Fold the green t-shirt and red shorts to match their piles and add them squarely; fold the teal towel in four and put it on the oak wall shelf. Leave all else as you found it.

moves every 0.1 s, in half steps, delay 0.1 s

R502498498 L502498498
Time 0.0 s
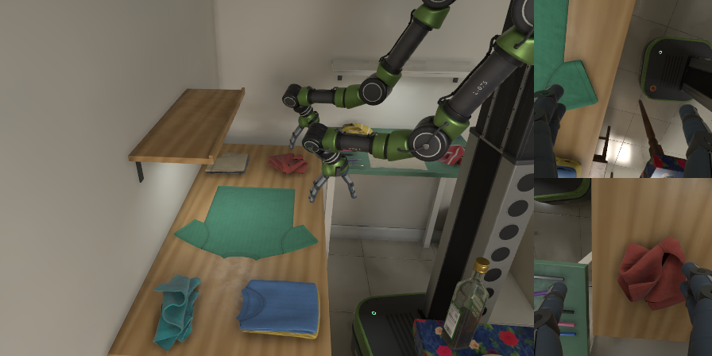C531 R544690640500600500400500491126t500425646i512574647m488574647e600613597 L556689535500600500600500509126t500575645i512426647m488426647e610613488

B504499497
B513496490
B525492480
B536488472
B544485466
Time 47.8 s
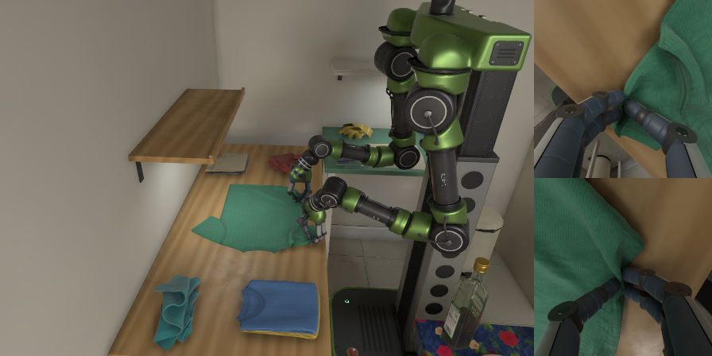C531 R531720578499600500597501524000t500490646i512507647m488507647e633678593 L538720516500600500433499574000t500509646i512495648m488494647e628676469

Ri500493499m500493499 Lt500501500i500505499m500506499
R504506500t500510496i500492496m500492496 Lt500491496i500509496m500508497
Rt500520491i500486492m500486492 Lt500482491i500516492m500514493
R502504500t500527486i500482489m500481489 Lt500474485i500521488m500519489
hold
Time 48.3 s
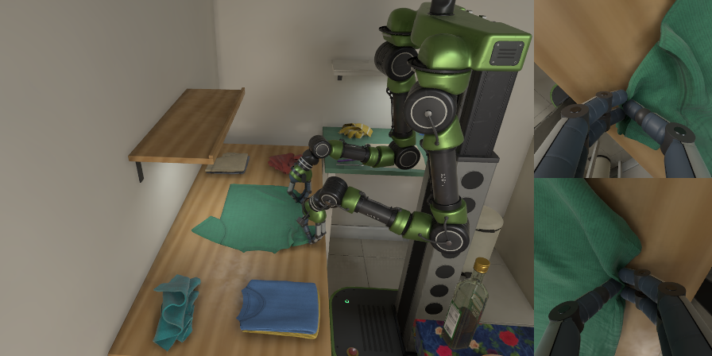C531 R532721578500600500597500524000t500491645i512504647m488504647e633678593 L538720516500600500433499574000t500508645i512497647m488497647e628676469

R502504500m500482490 Lt500476486
hold
hold
hold
hold
hold
R502506500
L502504500
R502504500
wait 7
R502498500 L502496498
R502490500500498498500 L500486498498500498500
R502480500500498496500 L500474498498500496500
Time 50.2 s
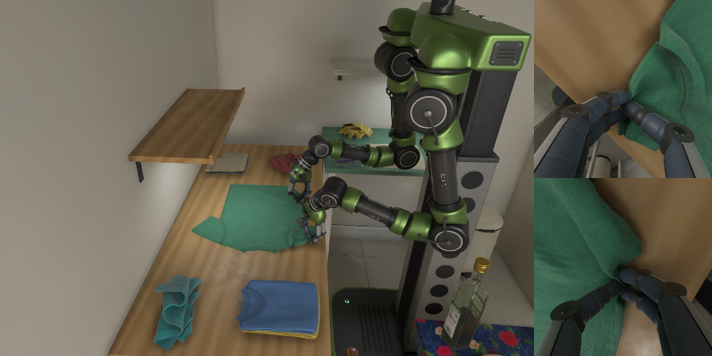C531 R532721578500600500597500524000t500492645i512504647m488503647e633678593 L538720516500600500433500574000t500507645i512497647m488497646e628676469

R502472500500496496500 L498464500498500494500
R500468502500498494500 L498460500
R500468502500496494500 L496458500498500494500
R498468502499496490500 L494458500499500492500
R496470502499496488500 L492458499499502488500
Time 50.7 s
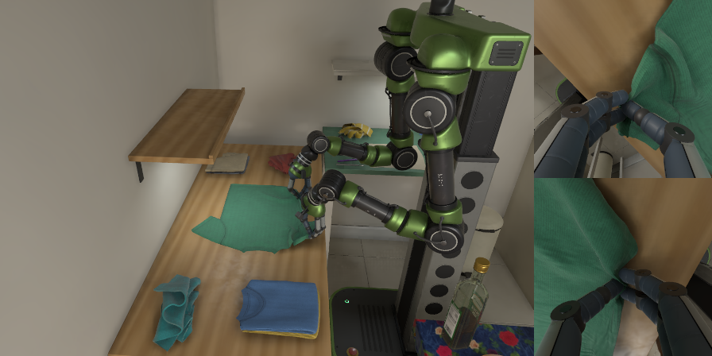C531 R532714579504600500596496527000t500492645i512504647m488503647e629679593 L537712516504600499433503574000t500507645i512497647m488497646e624678471

R492470501499496488500 L488460501499502486500
R490472501499496486500 L484460501499504486500
R488474503499494486500 L480462503499504486500
R486476503499494486500 L478462502499504486500
R488480503499496488500 L480470503499502488500
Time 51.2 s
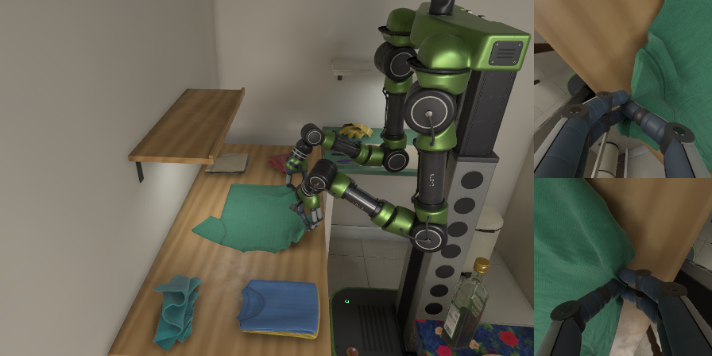C531 R530709579513599499595488530000t500492645i512504647m488503647e619680591 L535705516513599498435510575000t500507645i512497647m488497646e612680476

R490484503499498492500 L484476501499502492500
L492486499
hold
hold
L502498500
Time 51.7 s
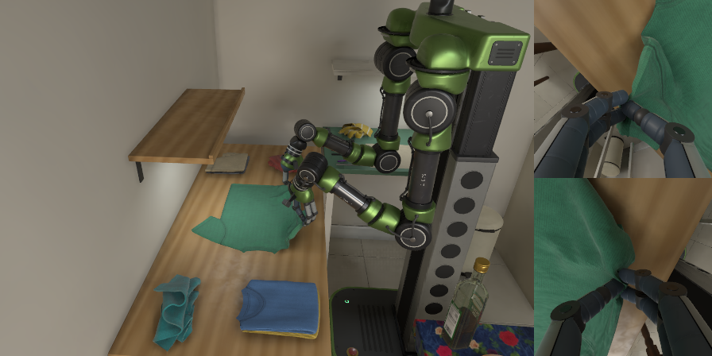C531 R528707580518598499594484531000t500492645i512504647m488503646e615681591 L532701517517598498436513576000t500507645i512497647m488497646e607681478

hold
hold
hold
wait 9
R496498500498498496500 L492496501500500496500
R488498501499498492500 L482492503501498492500
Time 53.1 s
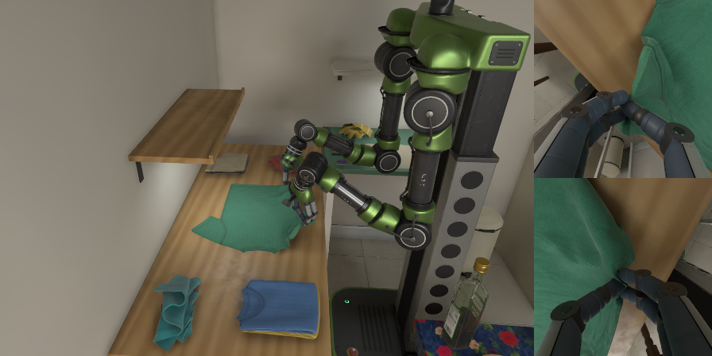C531 R528707580518598499594484531000t500492645i512504647m488503646e615681591 L532701517517598498436513576000t500507645i512497647m488497646e607681479

R480498503497498486500 L468488504499498488500
R476498502497498480500 L460486503499498484500
R474496502498498478500 L456486505497498484500
R474496502498496478500 L454488505497496482500
R474498502498496478500 L456492505497496482500
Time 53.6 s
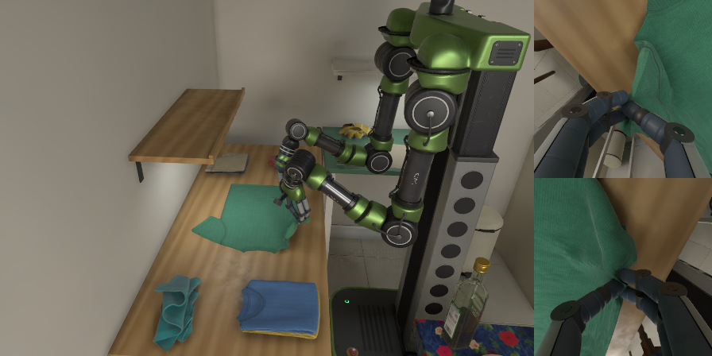C531 R524707580529596497591474533000t500492645i512504647m488503646e603680590 L525699518527596497437520575000t500507645i512497647m488497646e593680483

R476498504498496478500 L456494503499496482500
R476500502498498478500 L456498503499498484500
R478500502495498480500 L456500505499498484500
R478502502495498480500 L458504505497498484500
R478504502497498480500 L458506505497498484500
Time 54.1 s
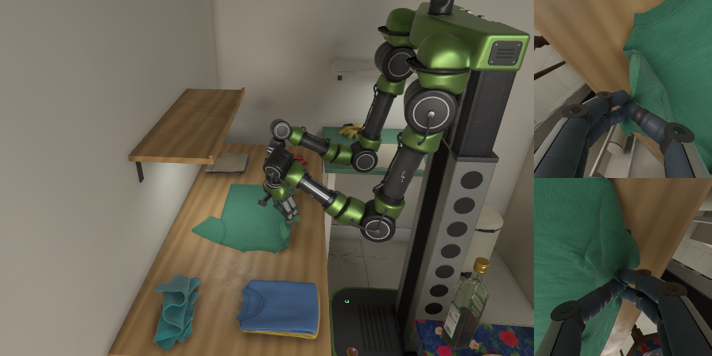C531 R519707580544590496584461536000t500492645i512504647m488503646e590678590 L515698518539592497439529573000t500507645i512497647m488497646e579678487

R478508502497498480500 L458512505497500484500
R478510502497500480500 L460516503497500484500
R480512503497500482500 L460520503499500486500
R480514503497500482500 L460524503499498486500
R482516503497498482500 L460528505499498486500
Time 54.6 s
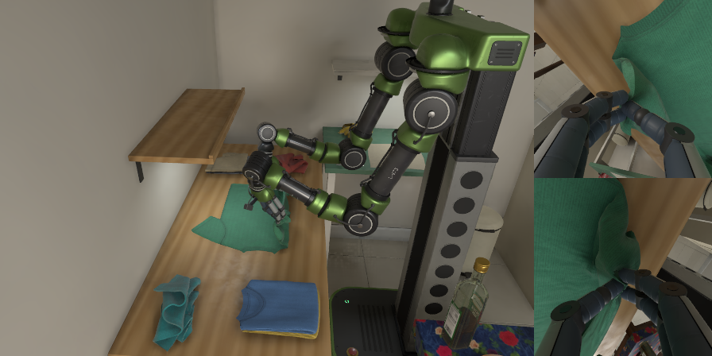C531 R514709581556582494578449538000t500492645i512504647m488503646e579675591 L507701520550587495442537573000t500507645i512497647m488497646e567674489

R482518503497498482500 L462530503497498484500
R486516503499498484500 L468528504497500488500
R490512501499500488500 L476522502499500490500
hold
L496504500
